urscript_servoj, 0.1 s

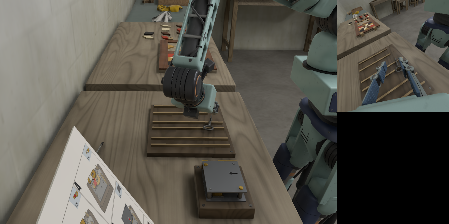R joints -5 63 42 92 -55 102 0, 401 83 101, -26 -77 -58, -94 33 -1, 43. Torso joints 453. Base. Camera 504 933 520, 0 -89 -46, -100 -1 1
servoj([-0.0939, 1.0997, 0.7251, 1.6099, -0.9513, 1.7727, 0.0039])
rq_move(175)
set_torso([0.453])
set_base([0.000, 0.000, 0.0000])

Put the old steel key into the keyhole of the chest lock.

servoj([-0.0965, 1.1028, 0.7243, 1.6051, -0.9519, 1.7745, 0.0022])
set_base([-0.017, -0.016, 0.0000])
